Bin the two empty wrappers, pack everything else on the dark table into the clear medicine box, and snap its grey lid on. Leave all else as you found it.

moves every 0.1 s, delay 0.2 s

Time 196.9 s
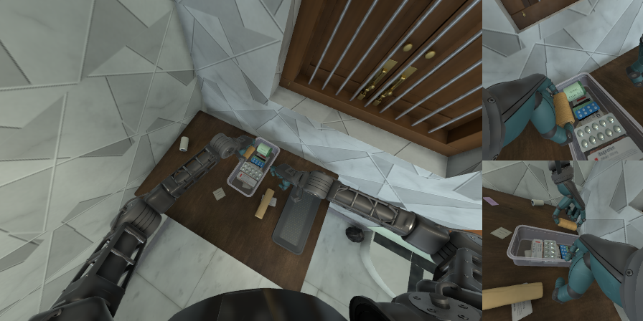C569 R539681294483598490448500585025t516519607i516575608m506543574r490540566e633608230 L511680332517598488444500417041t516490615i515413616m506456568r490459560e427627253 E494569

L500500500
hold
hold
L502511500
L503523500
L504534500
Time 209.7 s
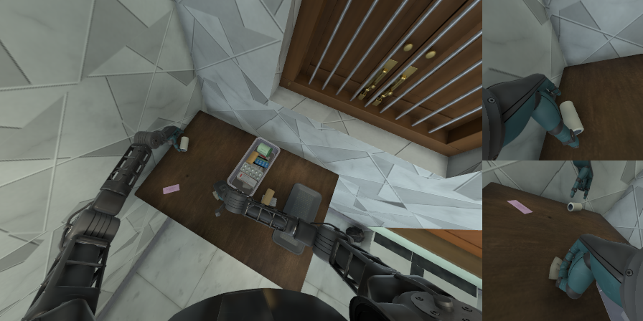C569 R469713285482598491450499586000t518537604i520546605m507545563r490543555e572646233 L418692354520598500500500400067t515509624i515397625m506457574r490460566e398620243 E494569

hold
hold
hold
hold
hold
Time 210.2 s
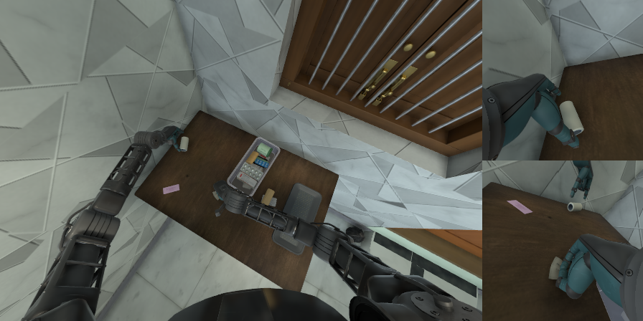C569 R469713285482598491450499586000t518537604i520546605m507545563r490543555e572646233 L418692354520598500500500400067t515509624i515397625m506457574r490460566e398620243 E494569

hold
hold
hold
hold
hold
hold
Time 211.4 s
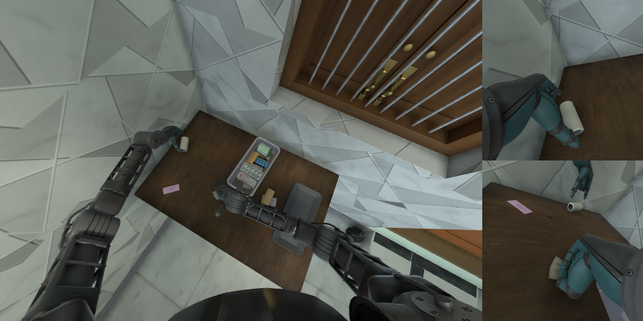C569 R469712285482598491450499586000t518537605i520546606m507545563r490543555e573646233 L418692354520598500500500400067t515509624i515397625m506457574r490460566e398620244 E494569

R499483501e505497505
R499479500
R500480500t501508496
R501483500
R500490500
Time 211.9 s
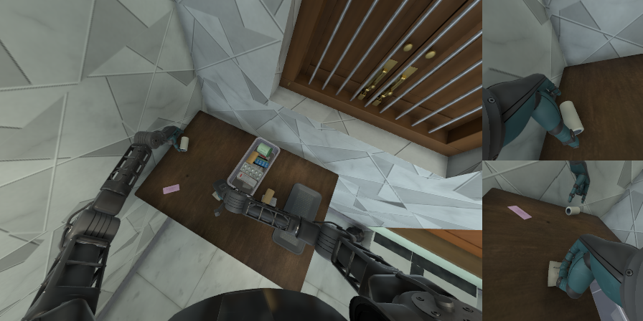C569 R469705285482598491450499586000t517537605i520546606m507545563r490543555e575645234 L418692354520598500500500400067t515509624i515397625m506457574r490460566e398620244 E494569

R500495500
hold
R500500500
hold
hold
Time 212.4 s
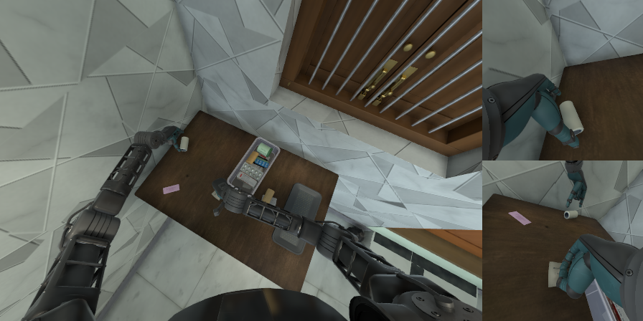C569 R470701285482598491450499586000t517537605i520546606m507545563r490543555e576645234 L418692354520598500500500400067t515509624i515397625m506457574r490460566e398620244 E494569

hold
hold
hold
hold
hold
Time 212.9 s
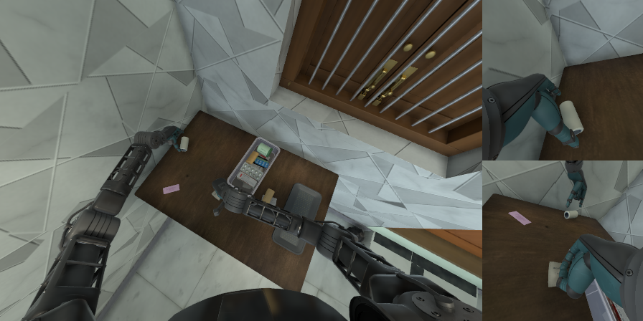C569 R469701285482598491450499586000t517537605i520546606m507545563r490543555e575645234 L418692354520598500500500400067t515509624i515397625m506457574r490460566e398620244 E494569

hold
hold
hold
hold
hold
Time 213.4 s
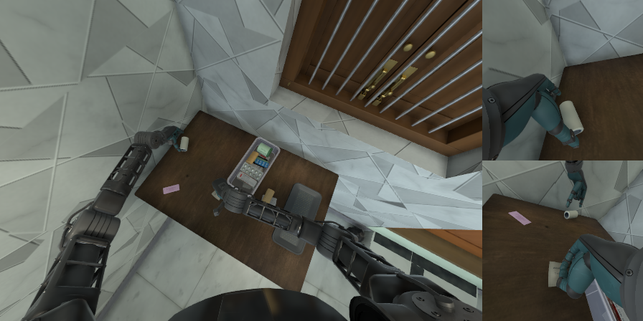C569 R469701285482598491450499586000t517537605i520546606m507545563r490543555e575645234 L418692354520598500500500400067t515509624i515397625m506457574r490460566e398620244 E494569

hold
hold
hold
hold
hold
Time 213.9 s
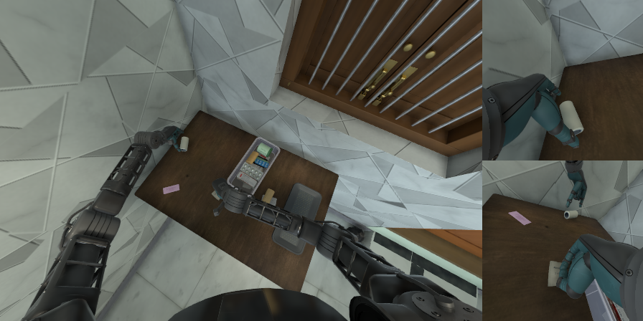C569 R469701285482598491450499586000t517537605i520546606m507545563r490543555e575645234 L418692354520598500500500400067t515509624i515397625m506457574r490460566e398620244 E494569

Ri502492494
hold
hold
hold
hold
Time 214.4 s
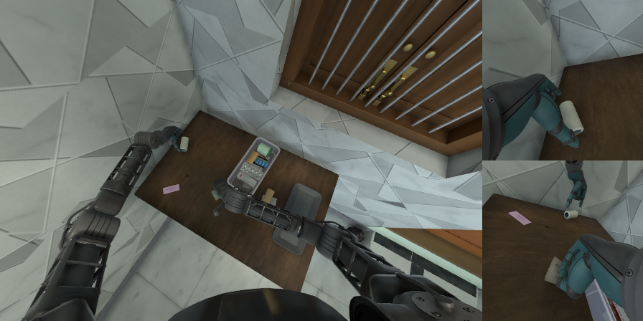C569 R469701285482598491450499586000t517537605i520546606m507545563r490543555e575645234 L418692354520598500500500400067t515509624i515397625m506457574r490460566e398620244 E494569

hold
hold
hold
hold
hold
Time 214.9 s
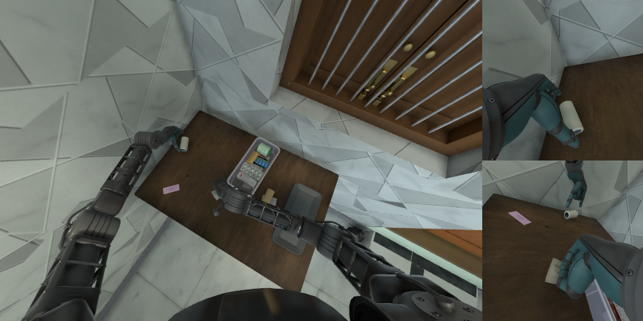C569 R469701285482598491450499586000t517537605i520546606m507545563r490543555e575645234 L418692354520598500500500400067t515509624i515397625m506457574r490460566e398620244 E494569

hold
hold
R500498500
R500494500
R500486500
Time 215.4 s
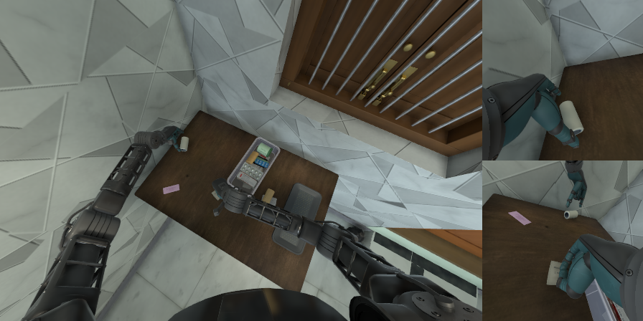C569 R469701285482598491450499586000t517537605i520547606m507545563r490543555e575645234 L418692354520598500500500400067t515509624i515397625m506457574r490460566e398620244 E494569

R500478501
R503468503500501500500
R510462506500504499500
R525470516500513497500e511498501
R541484525500522496500e512499496
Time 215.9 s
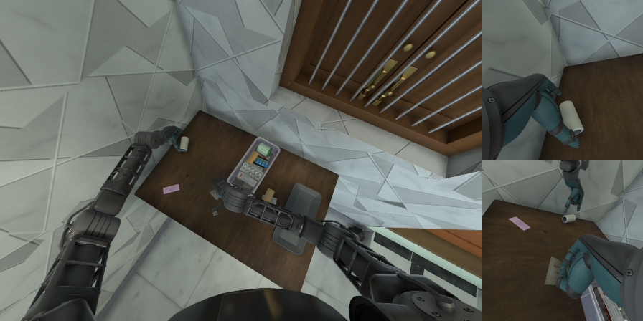C569 R470691285482598491451499587000t517537605i520546606m507545563r490543555e577644235 L418692354520598500500500400067t515509624i515397625m506457574r490460566e398620244 E494569

R551495531500528495500e512500492
R555499533500530494500e510500492
R555500534500530494500i501495496
R556500535500530494500
R556500534500530494500
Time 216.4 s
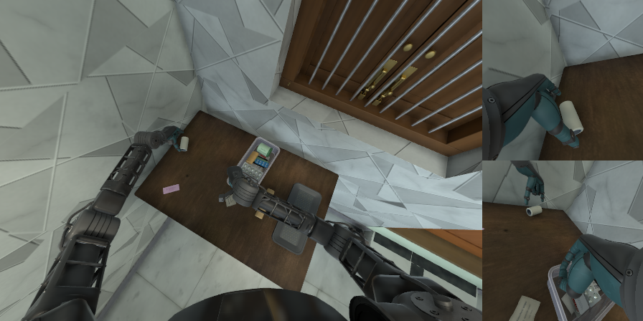C569 R492684299487599497489502599000t517537605i520546606m507545563r490543555e583644233 L418692354520598500500500400067t515509624i515397625m506457574r490460566e398620244 E494569

R556500534500530493500t501506497i500497497m500501499r499501499
R554500534500529493500t501500500i500501500m500501498r499501498e497498509
R550500532500527494500t501499501i499503501m500500501r500500501e497497512
R539500525500521496500m500499503r500499503
R527500517500515497500t500499500m500499505r500498504
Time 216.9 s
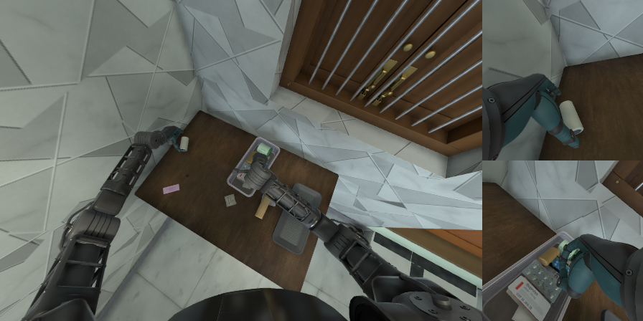C569 R520685316497600500540501592000t517537605i521548606m507546561r489544554e583643235 L418692354520598500500500400067t515509624i515397625m506457574r490460566e398620244 E494569

R513500508t500503498i500497498m500499504r500499504
Rt501507496i501493495m500500501r500500501
R501500500500500499500t501508496i501493495m500500498r500501499
Rt501503499i501498499m500500497r500501497
Rt500499501i500501501m500500497
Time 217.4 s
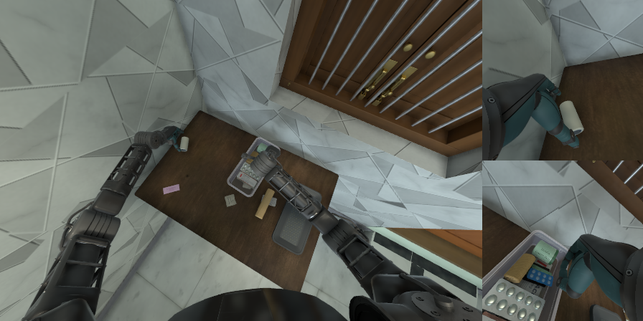C569 R530685323500600501555500583000t517537604i520548606m507544566r490542559e582643236 L418692354520598500500500400067t515509624i515397625m506457574r490460566e398620244 E494569

Rt500498501m500501500r500499500 L500503502
Rm500500502r500499502 L500510505500501500500
Rt500501499i500499499m500499504r500499503 L500516507500502500500
Rt501506497i501495497m500499502 L501518506
Rt501509496i501492495m500500499r500500499 L500517503
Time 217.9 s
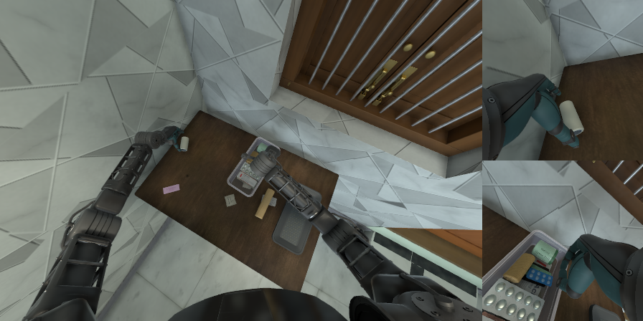C569 R530685322501600500555499583000t517536605i520549607m507544566r490542558e581643237 L418695356520598499499499400067t515509624i515397625m506457574r490460566e401621246 E494569

Rt501506498i500495497m500500497r500501497 L500516500
Rt500501500i498499500m500500497 L500513499t500487501i500512501
Rt500499500i499501500m500501499 L500508500t500485498
Ri500501500m500500501r500500501 Lt500488496i500511496
Rm500500503r500499503 L500501501t500496499i500501500
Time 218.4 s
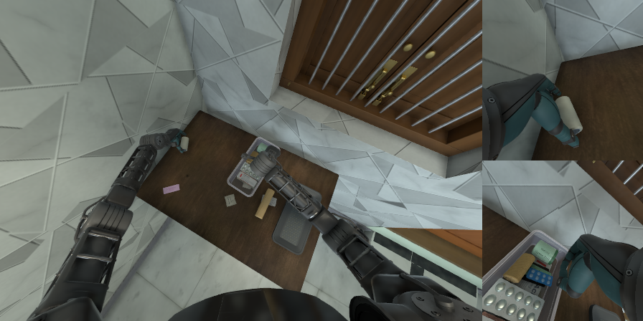C569 R530685322501600500555499583000t517537605i520549607m507544563r490543556e581643237 L418702356520598499498500400051t515499624i515408626m506457574r490460566e407621249 E494569

Rt501502499i500499499m500499504r500499503 Lt500498502i500502501m500500497r500500498
Rt501506497i501495497m500500502 Lt500498503i500504502r500500497
Rt502508496i502493495m500500499r500500499 Lt500495500i500506500m500500497r500500497
Rt501505498i501495497m500500497r500501497 Lt500494499m500500497r500500497
Rt501500500i500500501m500500497 Lm500500497
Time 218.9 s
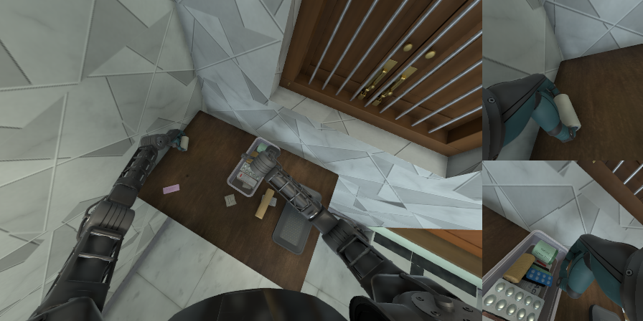C569 R530685322501600500555499583000t517538605i520548606m507544567r490542559e581643237 L418703357520598499499500400047t515496624i515411626m506457571r490460563e407621250 E494569

Rt500499501i500501501m500501498 Lr500499498
Rm500501501r500500501 Li500505500
Rm500500503r500499503
Rt501504498i501497498
Rt501508496i501493495m500500501r500500501
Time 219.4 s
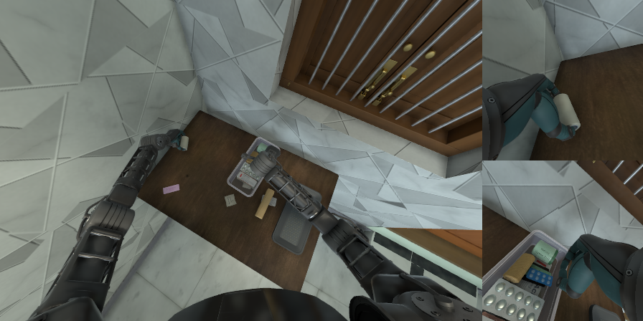C569 R530685322501600500555499583000t517536606i520550607m507544566r490542558e581643237 L418703357520598499499500400044t515493623i515411625m506457568r490459560e407621250 E494569

Rt501508496i501493495m500500498r500501499
Rt501503499i500498499m500500497r500501497
Rt500498501i499501501
R499500499i499502501
R493500494500497500500t500493503i499508502m500500502r500499502 L500499500
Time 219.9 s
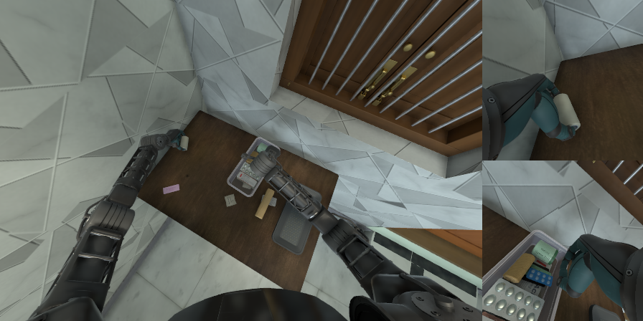C569 R530685322501600500555499583000t517538605i520549607m507544564r490543557e581643237 L418703357520598499499500400044t515493623i515411625m506457568r490459560e407621250 E494569

R486500486500492500500t498486504i497521503m500499506r500498506 L500497500
R475501474500486500500t498480503i496528503m500498507r500498508 L500489499
R466501465499481500500t499484502i497522501m500499507r501498507 L500479499
R458501458499477501500t499490500m499501505r500500504e506502488 L500465500
R456500456499475501500t500496499r500500502e506501490 L501456499500501500500
